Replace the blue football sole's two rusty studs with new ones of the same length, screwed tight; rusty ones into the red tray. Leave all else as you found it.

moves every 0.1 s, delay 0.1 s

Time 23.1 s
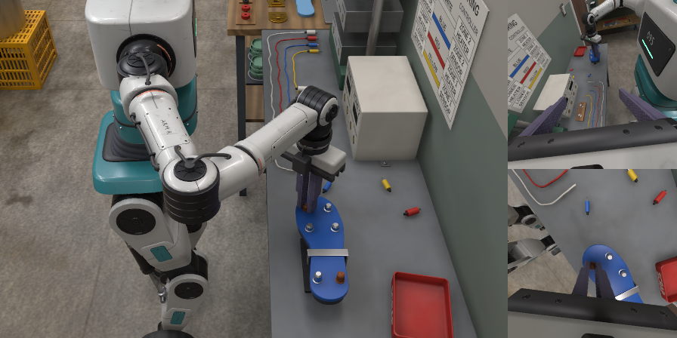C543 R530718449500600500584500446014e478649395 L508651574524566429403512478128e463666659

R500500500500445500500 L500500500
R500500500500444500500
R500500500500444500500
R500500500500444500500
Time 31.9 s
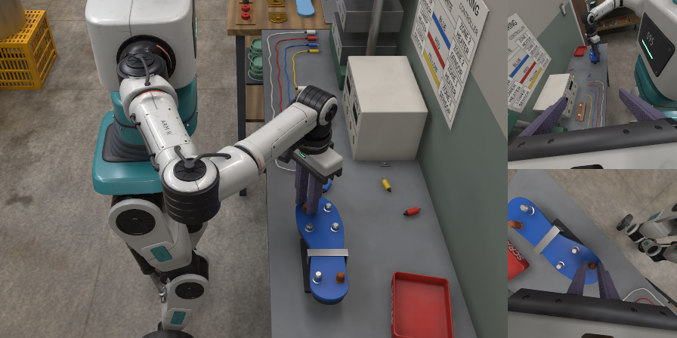C543 R529718449500600500438500579024e478649395 L508651574524566429403512478128e463666659

hold
hold
R500500500500523500500
R500500500500546500500e500498500
R500500500500555500500
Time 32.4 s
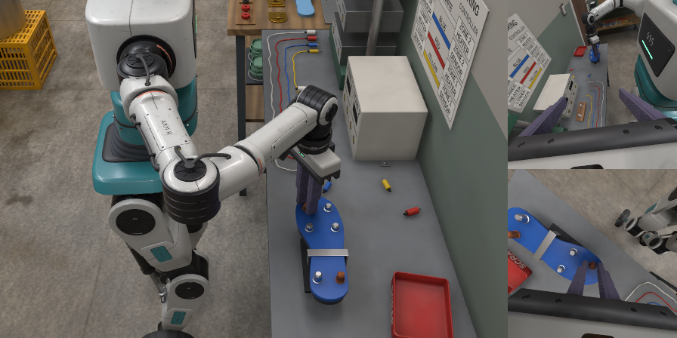C543 R530718449500600500458500591024e478649395 L508651574524566429403511478128e463666659

R500500500500556500500
R500500500500556500500
R501500500500555500500
R500500500500555500500e500497500 Le501500500
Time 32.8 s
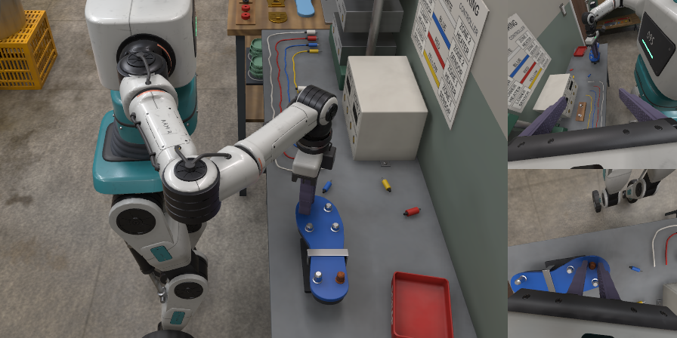C543 R529718449500600500540500592024e478649395 L508651574524566429403512478128e463665659

R500500500500556500500
R500500500500556499500
R500500500500555500500
R500500500500555500500
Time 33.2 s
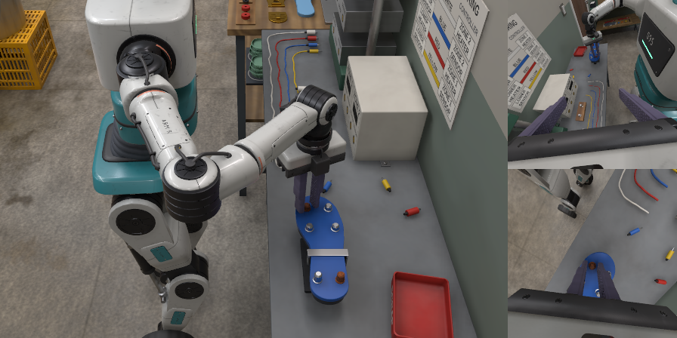C543 R530718449500600499595500532024e478649395 L507651574524566429403512478128e463666659

R500500500500555500500
R500500500500556499500
R500500500500556499500e498497499 Le500499500
R500500500500555500500
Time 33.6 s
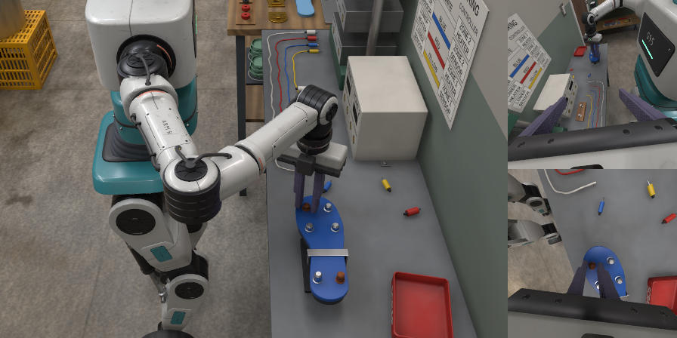C543 R530718449500600499587499451024e478649395 L508651574524566429403512478128e463666659

R500500500500555500500
R500500500500556500500
R500500500500556499500
R500500500500555499500
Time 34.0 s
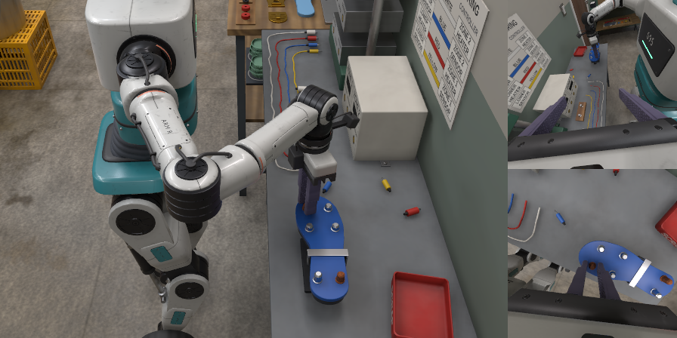C543 R530718449500600499522499402024e478649395 L508650574524566429403512478128e463665659

R500500500500555500500
R500500500500555500500e499498500
R500500500500556500500 Le502502499
R500500500500556500500
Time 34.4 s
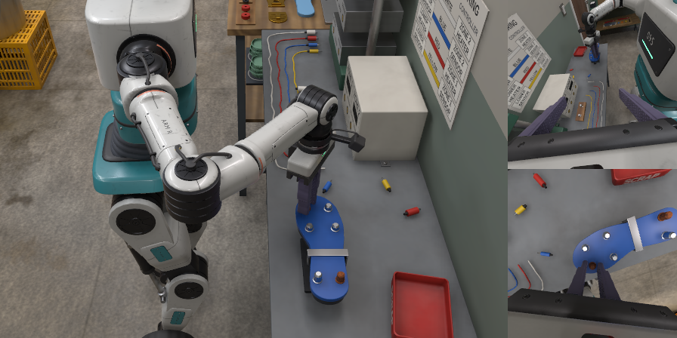C543 R530718449500600500443500418024e478649395 L508650574524566429403511478128e463665659

R500500500500555500500e499499500
R500500500500555500500
R500500500500556499500
R500500500500556500500
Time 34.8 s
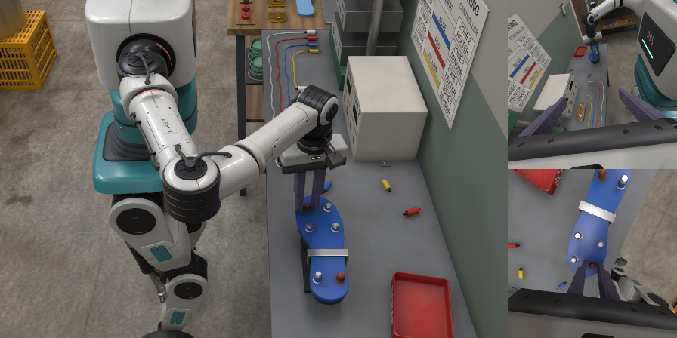C543 R530718449500600500401500488024e478649395 L507650574524566429403512478128e463666659

R500500500500551500500
R500500500500532500500
hold
R500500500500502500500
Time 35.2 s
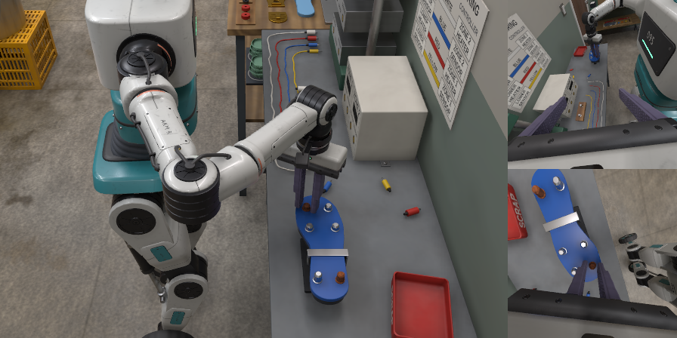C543 R530718449500600500411500546024e478649395 L508651574524566429403512478128e463666659

R500500500500500500475
hold
hold
hold
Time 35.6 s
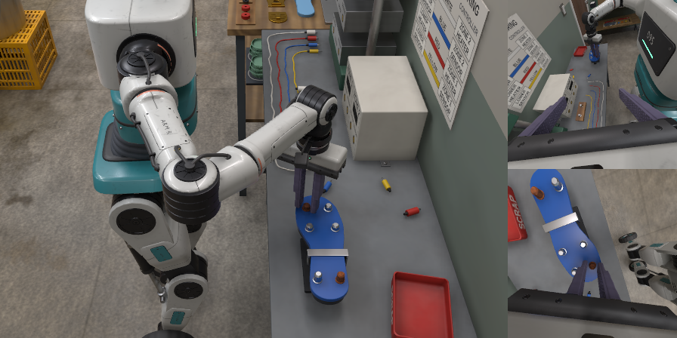C543 R530718449500600500412500547021e478649395 L508651574524566429403512478128e463666659

hold
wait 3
R500500500500477500500e500497500 Le501500500
R500500500500453500500
R500500500500445500500
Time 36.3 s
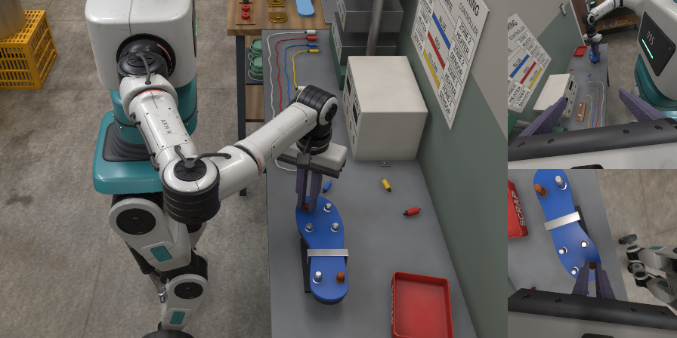C543 R530718449500600500406500534014e478649395 L507651574524566429403512478128e463666659

R500500500500445500500
R500500500500445500500
R500500500500444500500
R500500500500444500500e501497500 Le500499500
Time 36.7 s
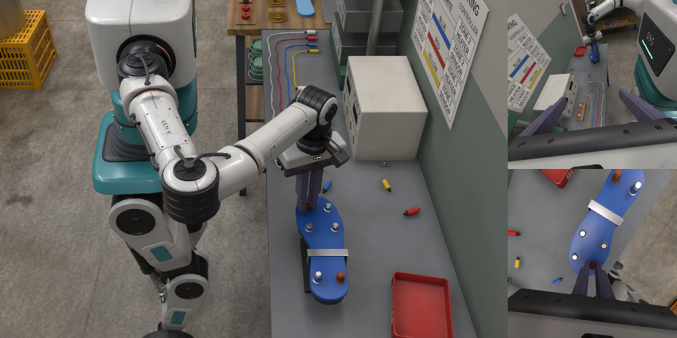C543 R529718449500600500411500454014e477649395 L507651574524566429403512478128e463666659

R500500500499445500500
R500500500499445500500
R500500500500444500500
R500500500500444500500
